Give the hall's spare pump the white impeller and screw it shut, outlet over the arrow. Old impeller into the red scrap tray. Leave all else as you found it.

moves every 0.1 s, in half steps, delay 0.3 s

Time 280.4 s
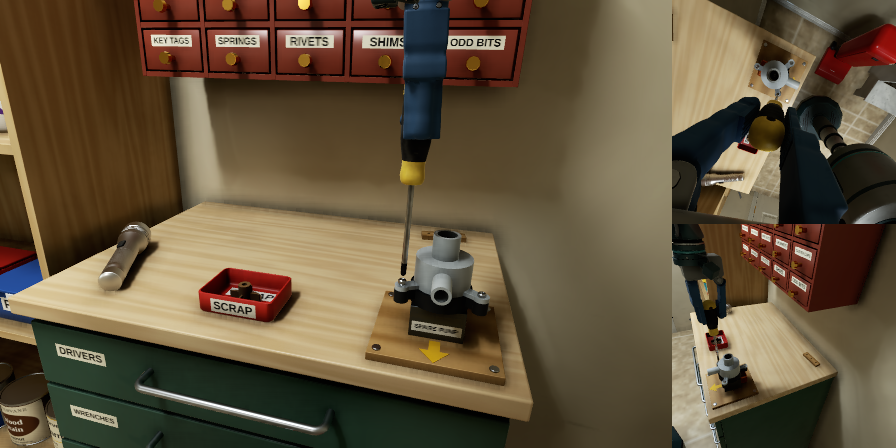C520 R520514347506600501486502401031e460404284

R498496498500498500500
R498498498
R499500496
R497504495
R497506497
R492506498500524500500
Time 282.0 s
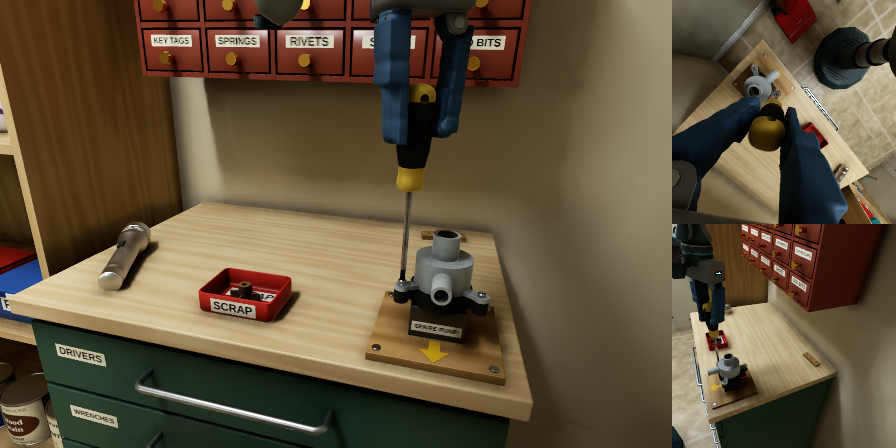C520 R515516350504600493402502480031e460406289

R508500512502612498500
R510500509503614497500
R513500507503614497500
R514500503503612497500
R516500502501612496500
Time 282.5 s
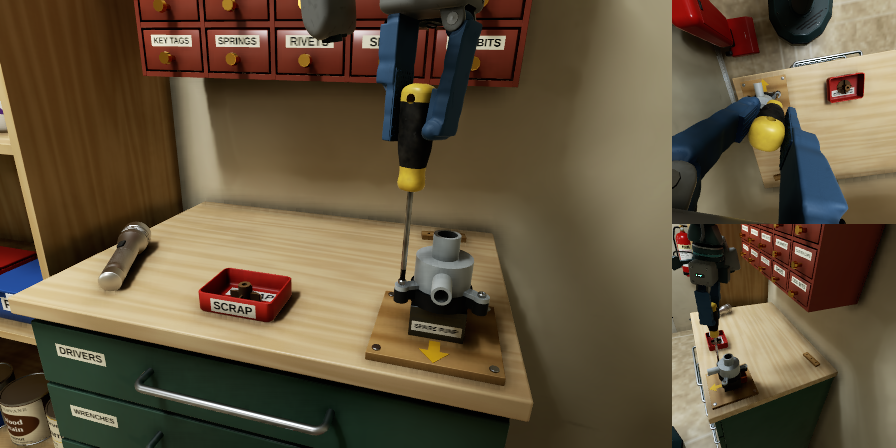C520 R517516354495600493440502580031e464411292

R517500498498612498500
R516500493498612498500
R513500489499612496500
R511500486499612496500
R510500484498612498500
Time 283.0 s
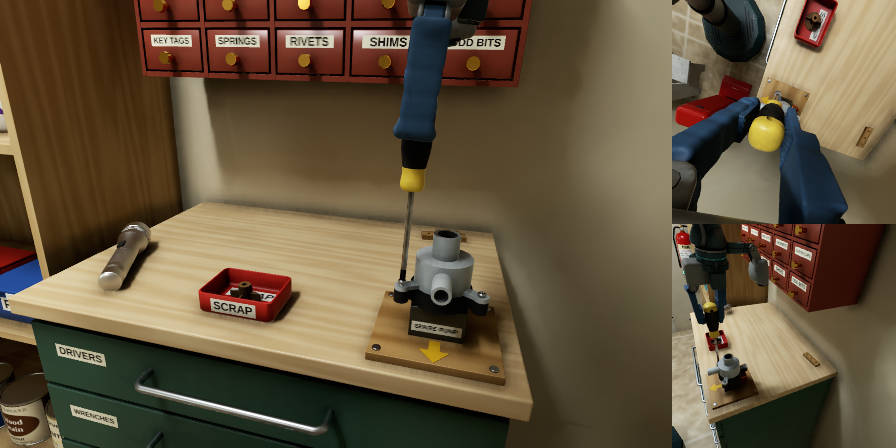C520 R521516355492600500538503593031e467411291

R508500481497612497500
R504500481496612499500
R501500480496612499500
R496500483496600499500
R494500488496580499500
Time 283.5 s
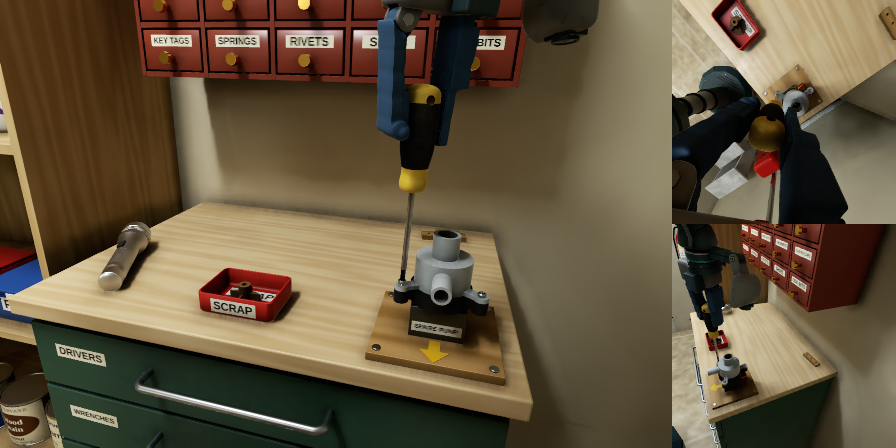C520 R523516353496600506597503525031e466409288

R495500495496552499500
R497500497498524502500
hold
hold
hold
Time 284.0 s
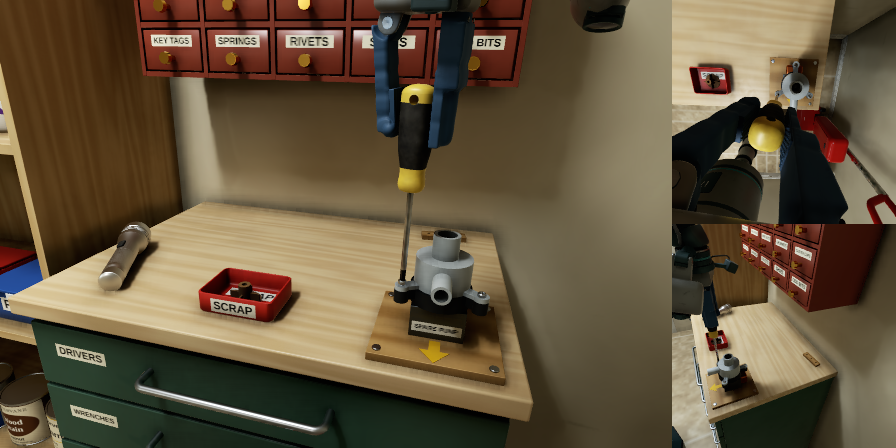C520 R523516350502600506585502447031e464406286

hold
R497490497
R498484498500492500500
R499484504500454500500
R500490508500412500500
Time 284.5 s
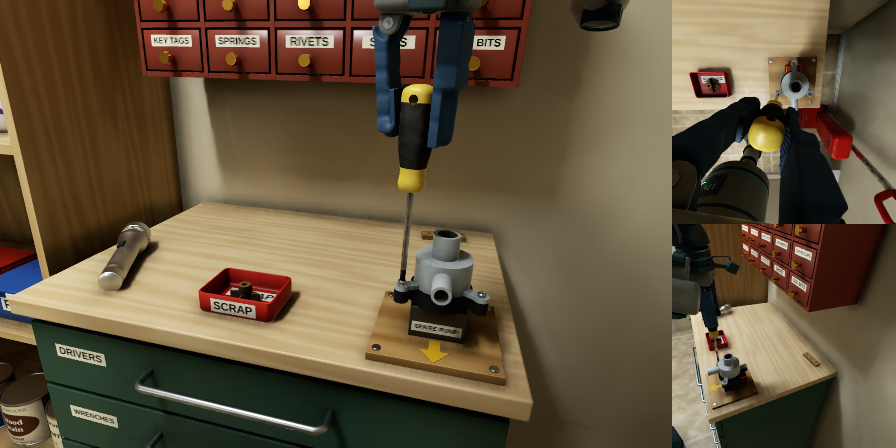C520 R523516350502600506584502446031e464406286

R497496512502392500500
R495498513502390500500
R491496512502390500500
R488496509502388500500
R486496507502388500500
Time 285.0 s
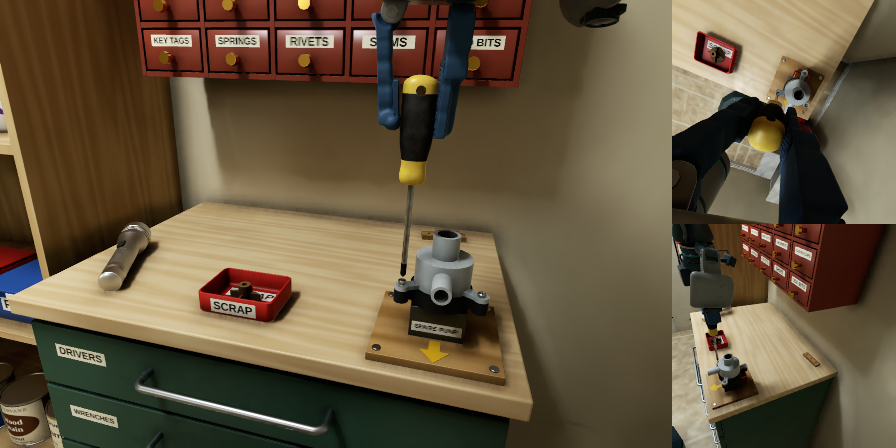C520 R523514352498600505600502496031e465407287

R485496505502388500500
R483496502502388500500
R482498498500390500500
R484496496500390500500
R485496493500388500500
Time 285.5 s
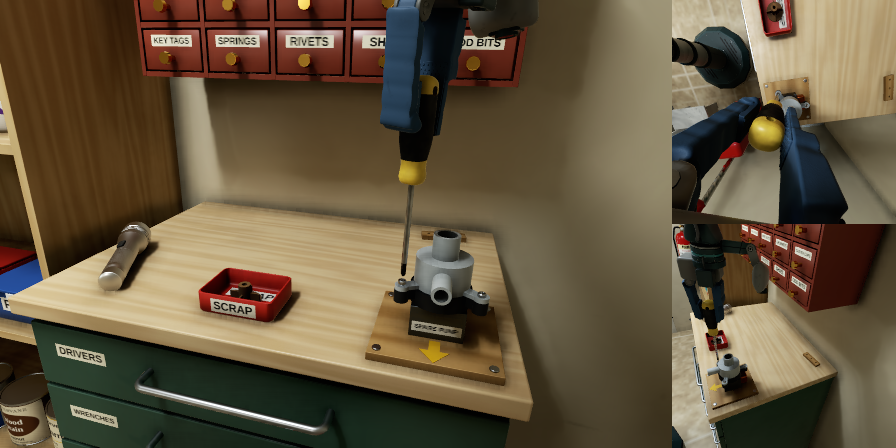C520 R521514355494600502556502583031e466410290

R484496490502388500500
R485496486502388500500
R489496483500388500500
R493498484500388500500
R496498483498388500500
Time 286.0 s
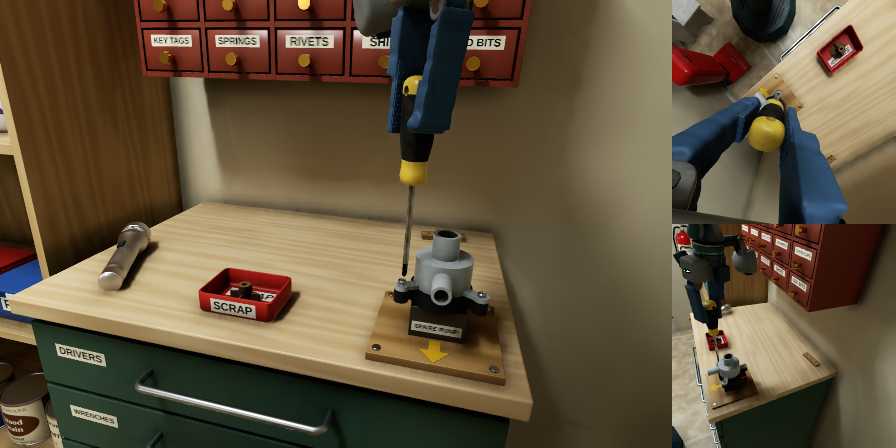C520 R517514354496600496449502586031e463409291

R496496483498390500500
R498496483500390500500
R504496484500388500500
R508496483500388500500
R509496486500388500500
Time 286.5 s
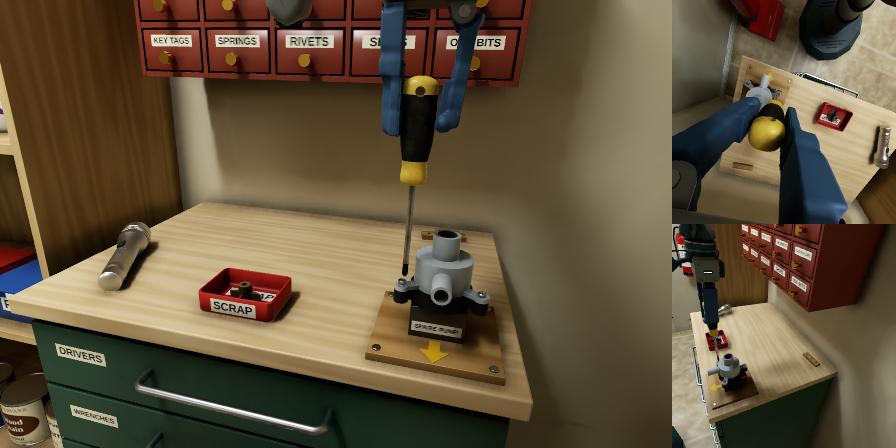C520 R516514351501600494401502512031e460407289

R511498488500388500500
R512496492500392500500
R510496494500410498500
R507496495500432498500
R503496497500462498500
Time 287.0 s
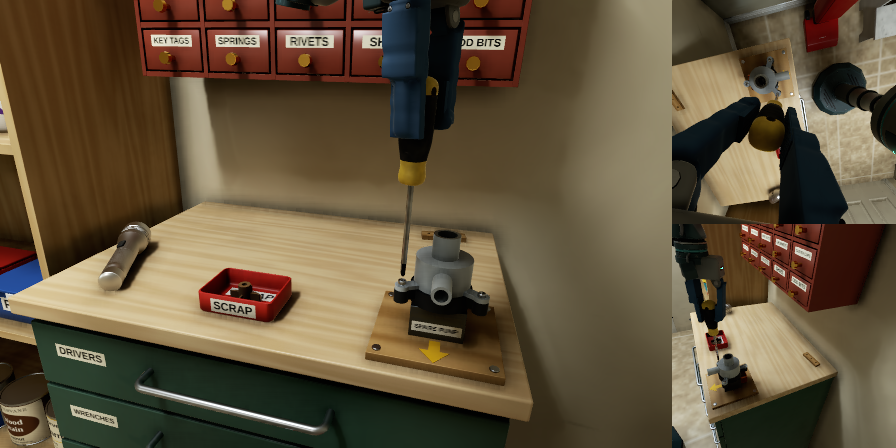C520 R518515348505600498439502421031e459404285

R500496498500486500500
hold
hold
hold
R497500497500498500500
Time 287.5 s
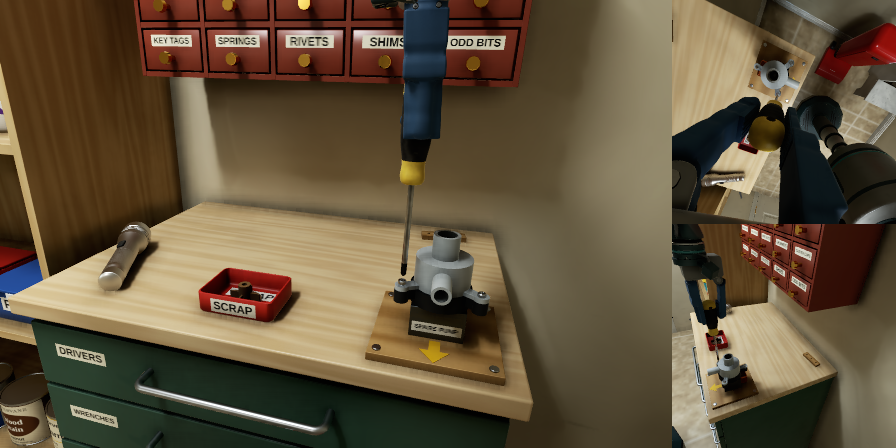C520 R520514347506600501486502401031e460404284

R497504495
R497508495
R497508497500508500500
R488504499500546500500
R482502500500586500500
R479502503500608502500
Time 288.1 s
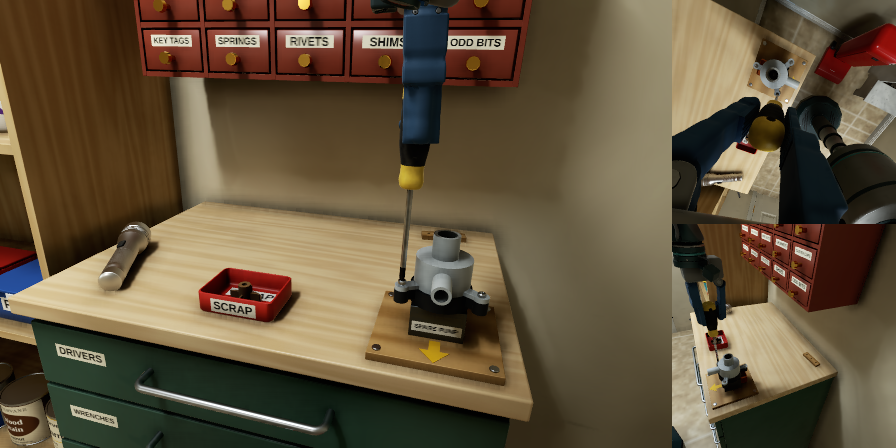C520 R520516347506600501487501401031e460404285

R482502506502612502500
R485500511502612502500
R489500512502612502500
R493500515502612502500
R494500515504612501500
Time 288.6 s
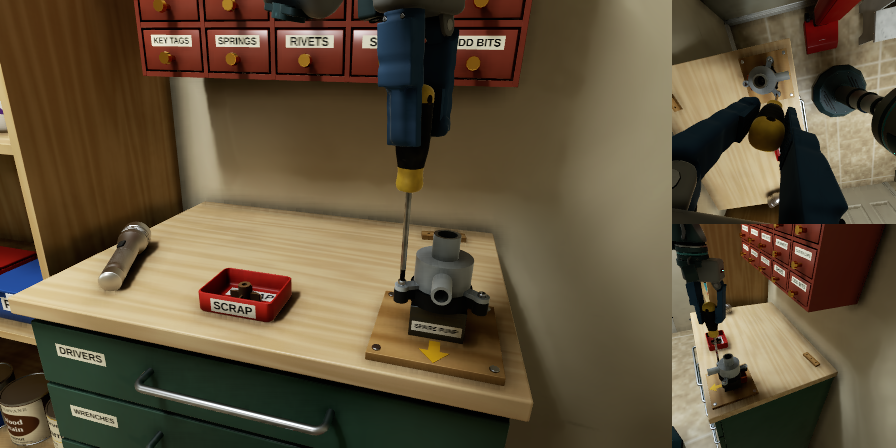C520 R517516348506600496424502435031e459405287

R497500514504612499500
R501500515502612498500
R505500513502612498500
R509500512502612498500
R513500507502614498500
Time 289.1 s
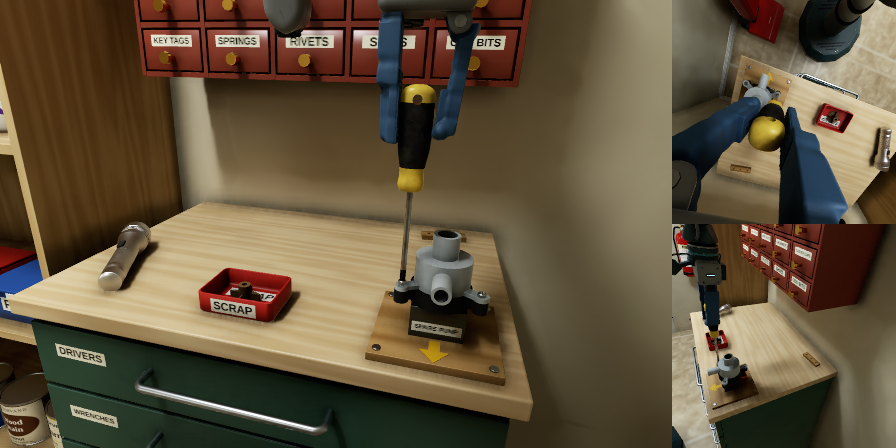C520 R515516352500600492405502531031e462408291

R513500505503614497500
R514500501501612496500
R515500499501612496500
R515500495501612496500
R514500491498612498500
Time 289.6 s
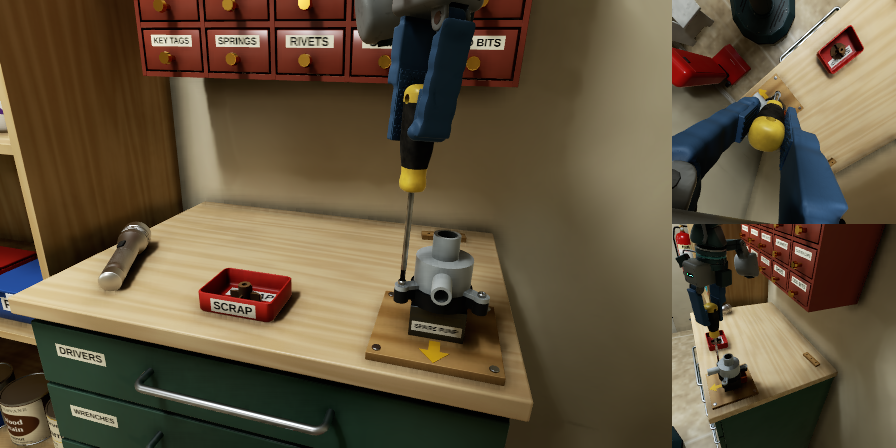C520 R518516355493600496477502597031e465411292

R513500489498612498500
R511500486498612498500
R508500483497612497500
R504500481496612499500
R501500480496612499500
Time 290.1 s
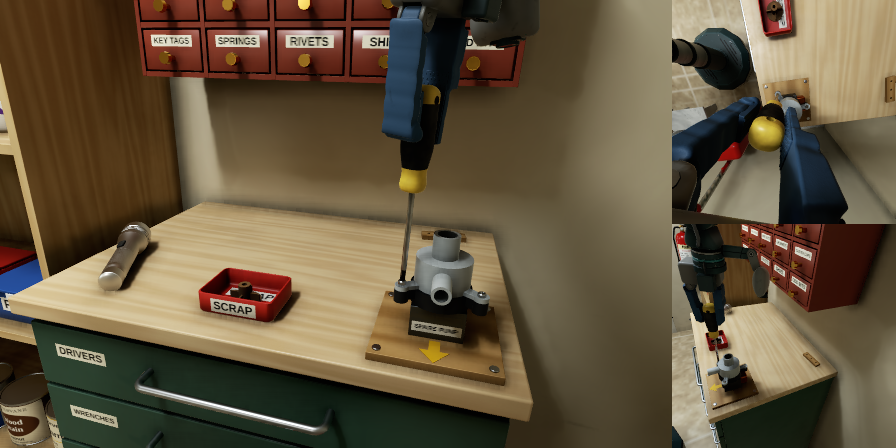C520 R522516354493600504571502570031e467410290

R498500481496608499500
R495500485496590499500
R496500491496568501500
R497500495498538502500
R497500497498514502500
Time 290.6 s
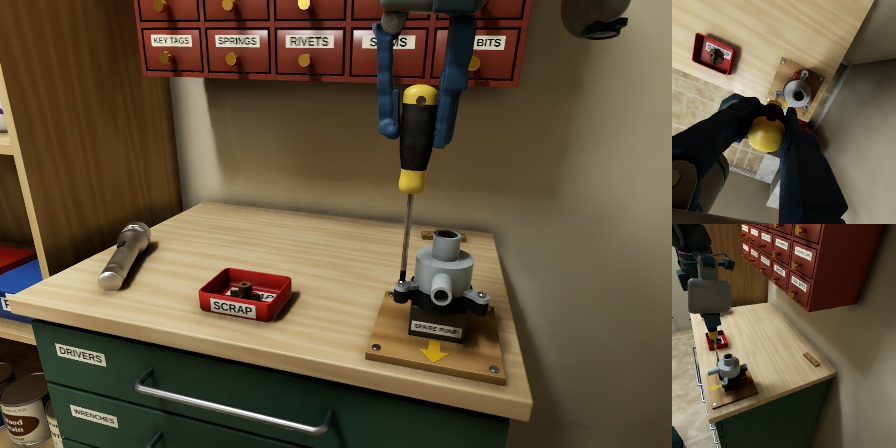C520 R523516351500600508597502476031e464407286

hold
hold
hold
R497490497
R497484497500490500500
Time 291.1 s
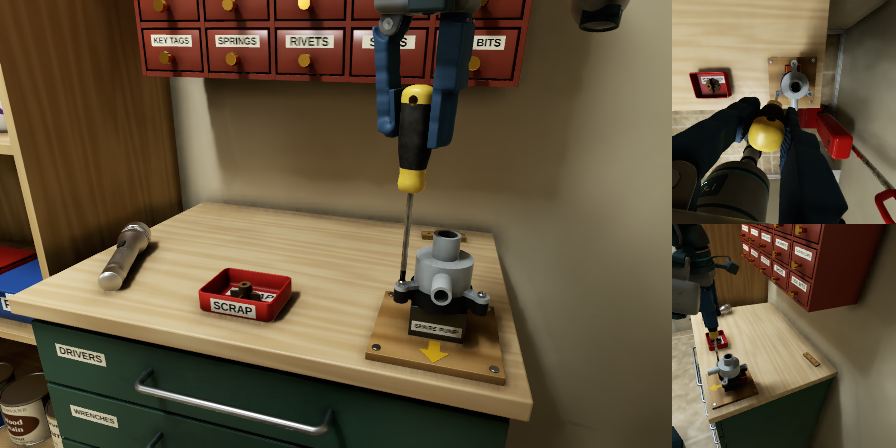C520 R523516350502600506584502445031e463406286

R497484503500454500500
R500490510502414500500
R499496512502392500500
R497498512502388500500
R491496510500388500500
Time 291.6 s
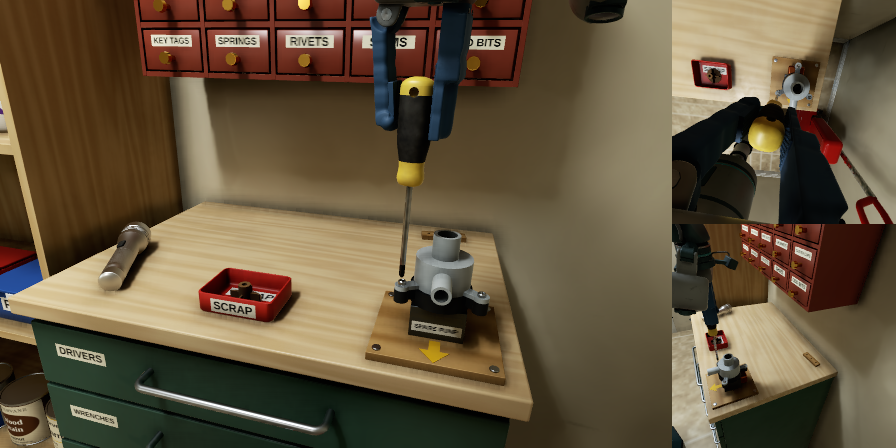C520 R523514351500600506594502465031e463406285

R490494510502388500500
R486496507502388500500
R485498505502390500500
R483498502502390500500
R482496500502388500500
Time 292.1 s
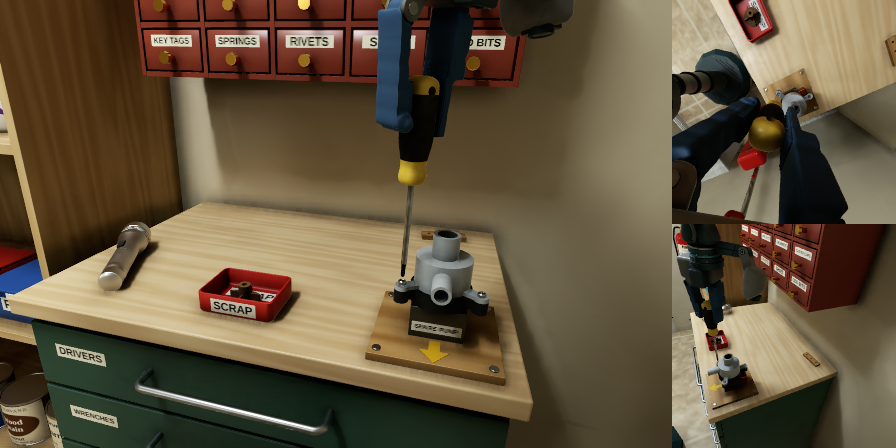C520 R522514354494600503571502570031e466410289

R482496496502388500500
R483496492500388500500
R486496491500388500500
R486496489500388500500
R489496485500390500500
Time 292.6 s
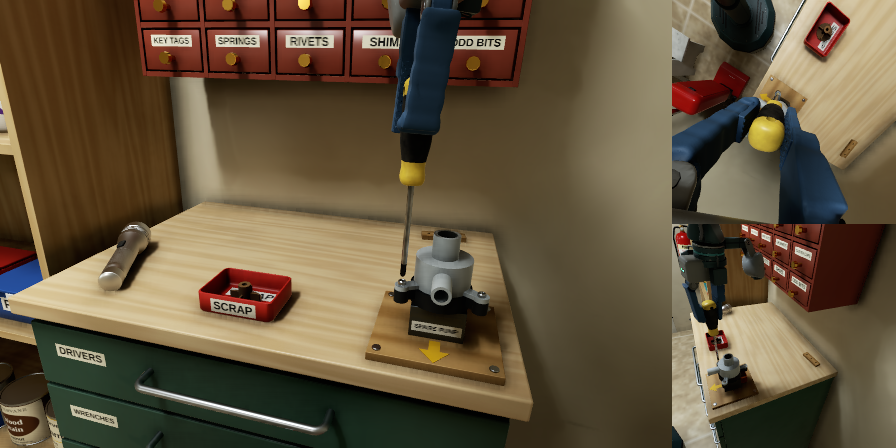C520 R518515355494600497478502597031e464410291

R491496484500390500500
R494498482500388500500
R496498481500388500500
R500496482500388500500
R504496482500388500500
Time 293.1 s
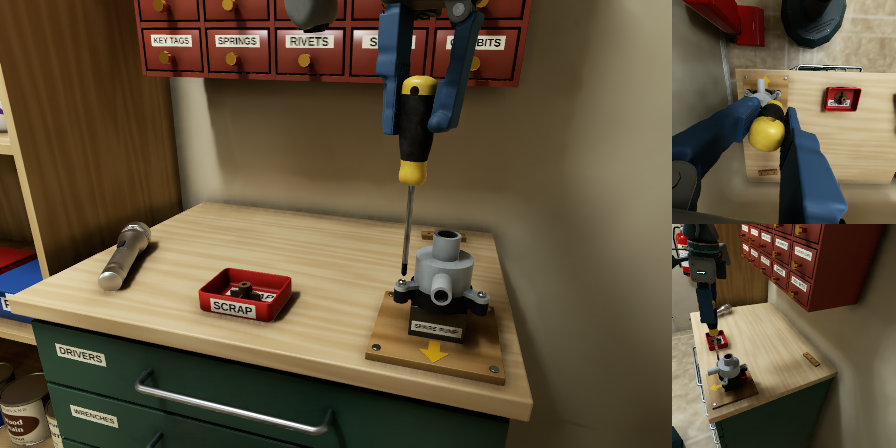C520 R516515352499600494409502541031e462408290

R506496485500388500500
R509496488500388500500
R511496488500390500500
R512496491500392498500
R510496494500408498500
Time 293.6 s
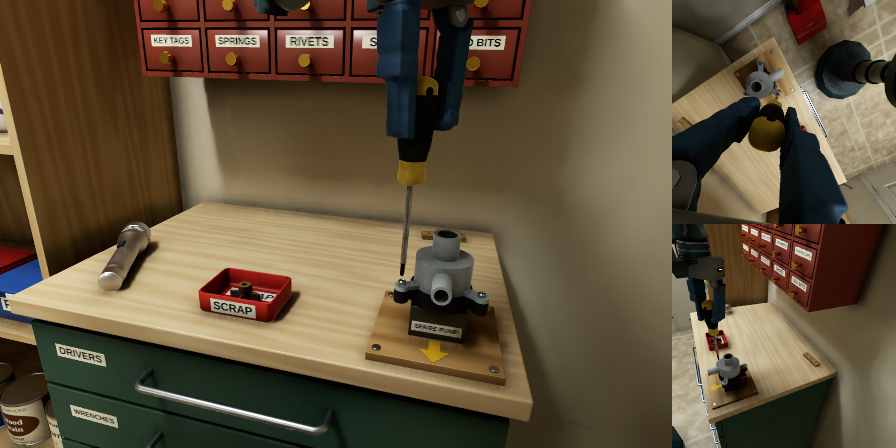C520 R517514348504600496418502443031e459405287

R507496497500432498500
R502498498500462498500
hold
R499496496500498500500
hold
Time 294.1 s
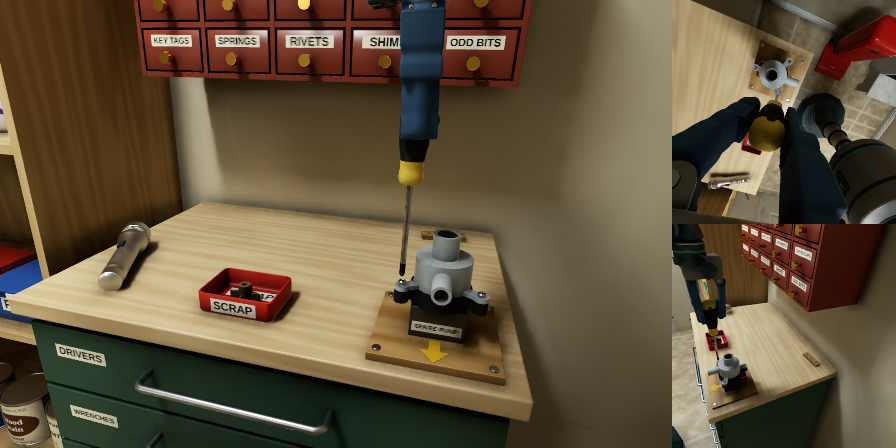C520 R520514347506600501484502401031e459404284

R498496498
hold
hold
R498496498500498500500
hold
hold
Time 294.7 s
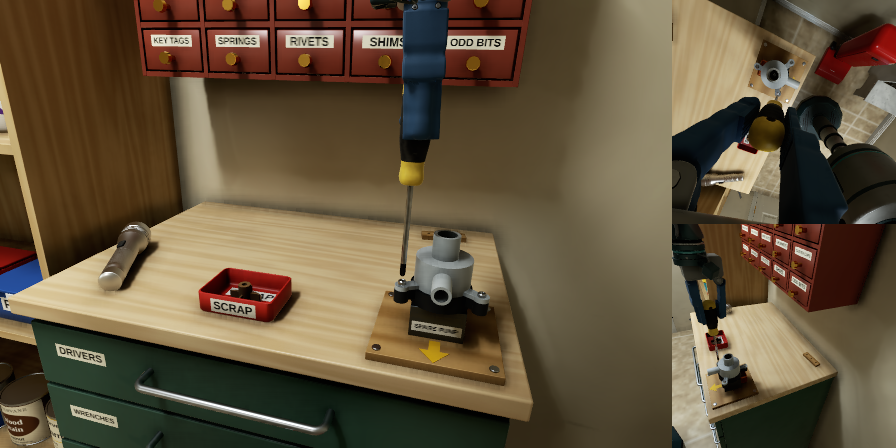C520 R520515347506600501486502401031e459404284

R497502495
R497506495
R497508495
R497508497500508500500
R488504497500546500500
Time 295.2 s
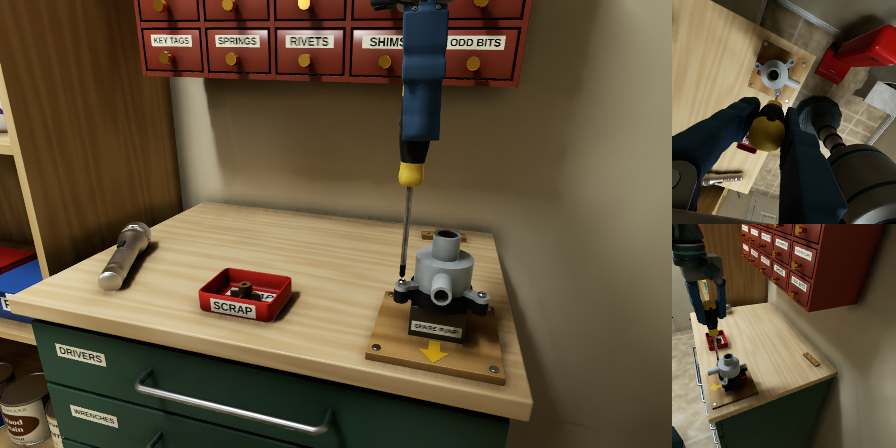C520 R520515347506600501487502401031e460404284

R482504500500586502500
R479504503500608502500
R482502508500612502500
R485502511502612502500
R489502512503612503500
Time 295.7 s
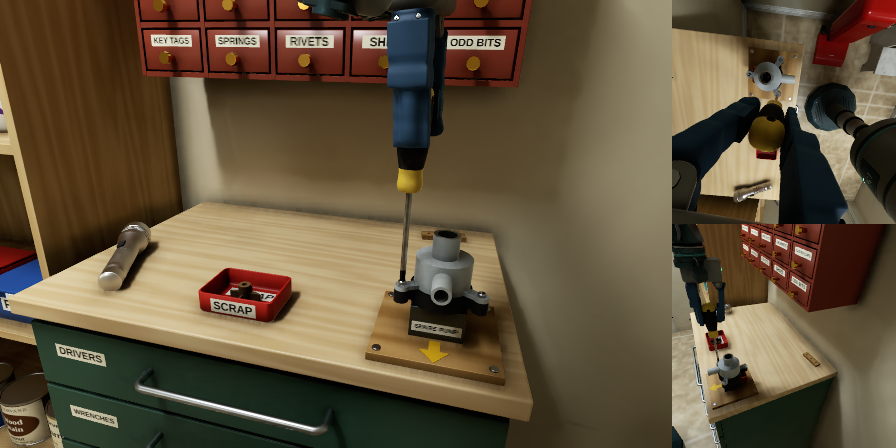C520 R518516347507600498448502415031e459404285

R491500512504614501500
R494500515504614501500
R498500516502612500500
R503500515502612500500
R505500513502612498500
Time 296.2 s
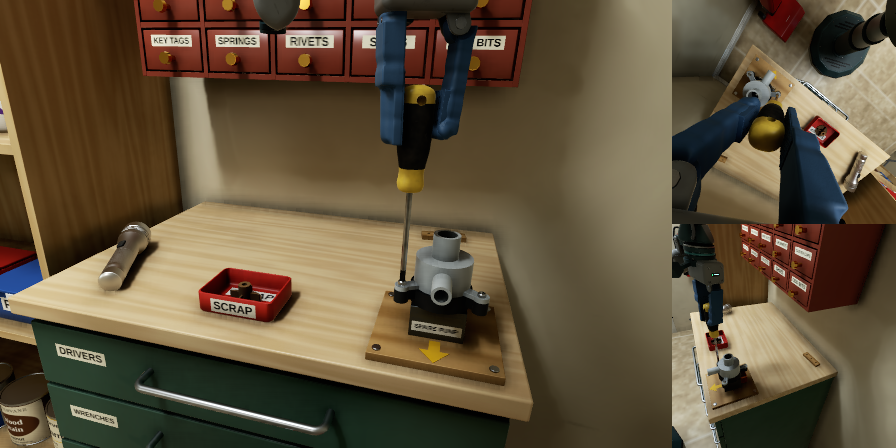C520 R515516351502600493400502501031e460407289

R508500510503612497500
R510500509503612497500
R513500505503612497500
R516500502503612497500
R516500500501614496500
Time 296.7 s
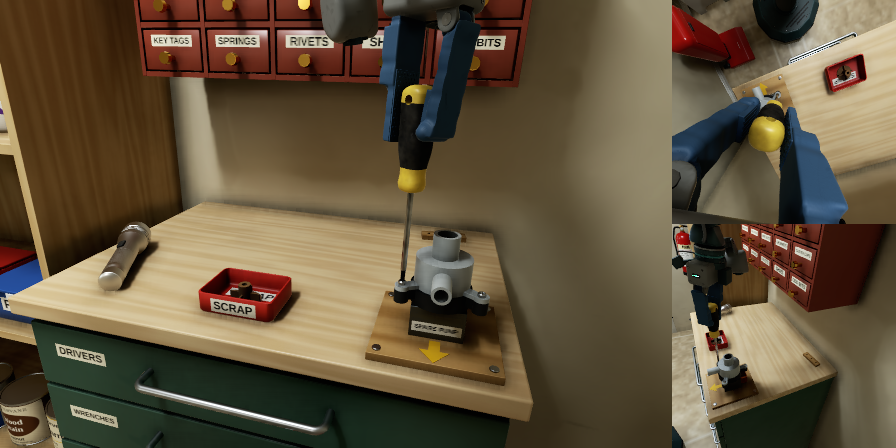C520 R517517355495600494448502586031e464410292

R515500495498614498500
R516500493498612498500
R513500489499612496500
R509500486499612496500
R508500483498612498500
